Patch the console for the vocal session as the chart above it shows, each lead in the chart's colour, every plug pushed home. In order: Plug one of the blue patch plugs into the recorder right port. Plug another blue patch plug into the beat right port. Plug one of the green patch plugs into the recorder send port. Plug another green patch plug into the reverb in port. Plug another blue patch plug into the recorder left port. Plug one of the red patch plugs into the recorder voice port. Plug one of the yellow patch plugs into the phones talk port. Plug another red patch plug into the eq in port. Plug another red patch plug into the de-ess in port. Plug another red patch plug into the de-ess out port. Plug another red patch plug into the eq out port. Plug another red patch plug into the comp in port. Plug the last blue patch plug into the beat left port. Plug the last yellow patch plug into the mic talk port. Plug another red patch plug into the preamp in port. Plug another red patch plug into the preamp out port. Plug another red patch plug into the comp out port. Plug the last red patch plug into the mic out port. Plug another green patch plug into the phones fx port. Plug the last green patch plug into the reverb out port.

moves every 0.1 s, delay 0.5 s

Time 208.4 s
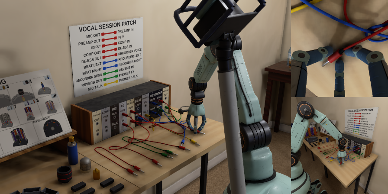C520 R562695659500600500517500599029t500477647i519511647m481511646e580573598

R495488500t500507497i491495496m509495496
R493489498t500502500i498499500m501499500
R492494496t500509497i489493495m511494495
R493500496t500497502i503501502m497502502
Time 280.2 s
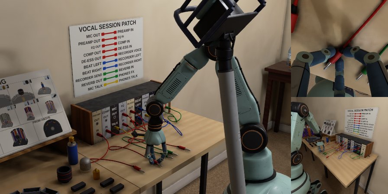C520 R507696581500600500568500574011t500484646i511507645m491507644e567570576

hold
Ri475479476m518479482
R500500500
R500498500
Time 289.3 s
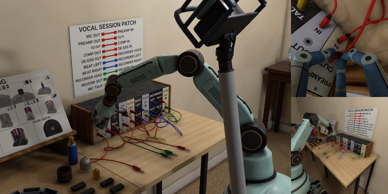C520 R443673624467589532448511415006t500484644i507506644m496507643e542588584

R501499500t500519490i479486482m519485483
Rt500507498i496495496m502495497
Rt500498502i509503502m489502502
Rt500497502i511504503m487503503
Rt500497502i511504503m487503503
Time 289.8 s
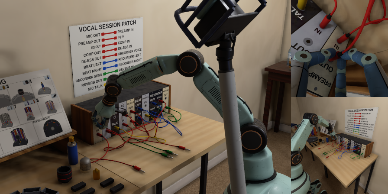C520 R443673624467589532448511415006t500484644i507506644m496506643e543587584

Ri508502502
Rt500499500i502501500m496502501
hold
Ri498499499
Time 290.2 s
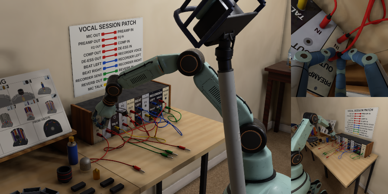C520 R443673624466588532448511415012t500482646i510508645m491508644e543587584

Rm496501501
Rt500501500
R500498499499500499500m496501502
R502494498497500497500
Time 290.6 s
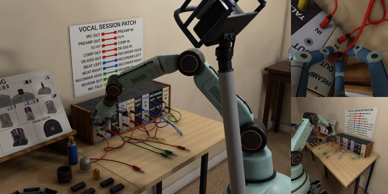C520 R443673624466588532449511415023t500480647i517510646m484510646e543587584

R506490498494501494500m496500501
R511487497491502491500m499500500
R518485495488506491500m502499499
R526484495487513492500
R535486497486524493500
R542489498485534494500
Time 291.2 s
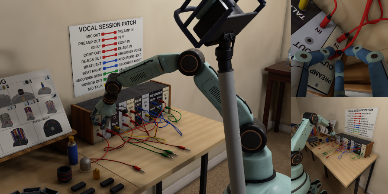C520 R445670623471591528449510415024t500481647i517510646m481510648e543587584

R548494499486541494500
R552498500488546493500
R552502500491548495500
R552506500495549497500
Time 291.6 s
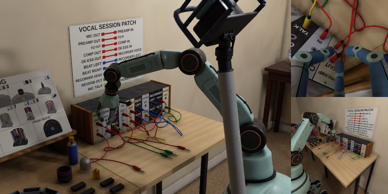C520 R456664621485598515433501426023t500481647i517510646m482510647e546585585

R553509500497549498500
R552511500499548499500
R551514499500548499500
R549516499500547499500
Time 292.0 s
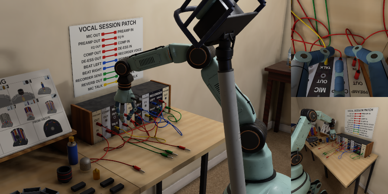C520 R478663620497600502402498482023t500481647i517510646m482509647e557578586

R548519498500548499500
R547521497500547499500
R544523495500548500500
R539525494500548500500
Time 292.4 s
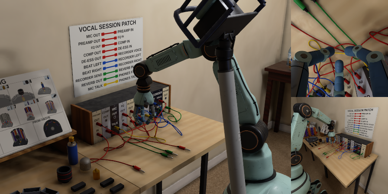C520 R500668620499600500415499553023t500481647i517510646m482509647e571570582

R532525493500545499500
R524522493500540499500
R518520493500532500500
R513516493500523500500
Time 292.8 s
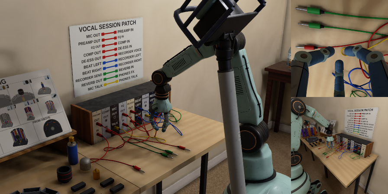C520 R520677618499600500471499596023t500481647i517510646m482509647e581566578

R508512495500513500500
R504507497
R501503499500501500500
hold
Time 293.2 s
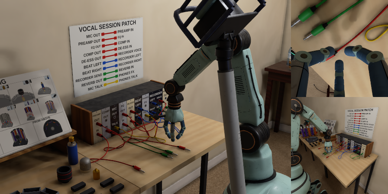C520 R532687616499600500530500595023t500481647i517510646m482509647e583565577

hold
hold
R508503500500499499500
R514507500500498499500
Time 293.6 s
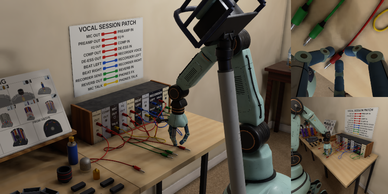C520 R534691614499600500542500591023t500481647i517510646m482509647e583565577

R512509500
R507510500
R503509499
R500506499
R500503500
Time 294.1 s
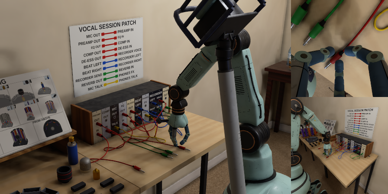C520 R536692614500600500541500591023t500481647i517510646m482509647e583565577

hold
R500501500t500499500
Rt500505500i496498500m505498500
hold
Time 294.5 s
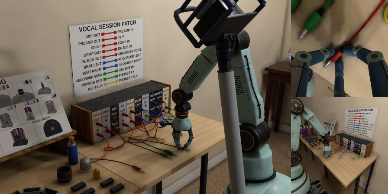C520 R539696614500600500540500592023t500481647i517510646m482509647e582566579

hold
Rt500505498i494496497m506496497
Rt500516491i481488488m520488487
Rt500526483i470482476m530481475
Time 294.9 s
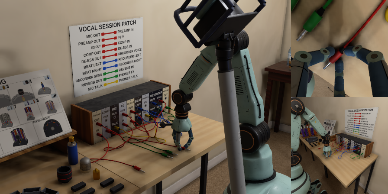C520 R539696614500600500540500592023t500481646i517510646m483509647e582566579

Rt500529480i470480473m528481474
Rt500527482i476481478m517482483
Rt500520488i483484486m509485491
Ri484484486m508484491
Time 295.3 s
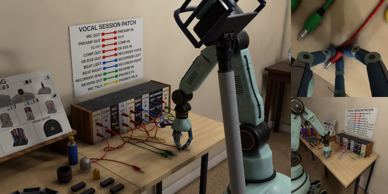C520 R539696614500600500540500592015t500484647i513508646m488508646e582566579

Ri484483486
Rt500521488m508483491
R500498500
R500495500t500522487i485483486m507483491
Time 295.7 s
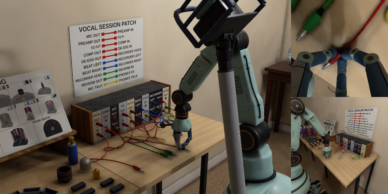C520 R539696614500600500540500592007t500486645i508508644m496508642e581566579

R499490500
R499484501500498500500t501523486m506483492
R498479501500491500500
R495474502500484500500t501524485m505483492
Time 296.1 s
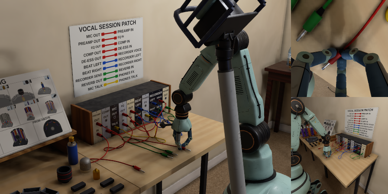C520 R539696614500600500540500592007t500485646i509507644m496507642e582566579

R490470503499474500500t501524485i486483487
R484467504499464500500t501527482i483481484m507481490
R475468505500458500500t501530479i480479480m510479487
R467471505500455500500t501532476i477478477m513477484
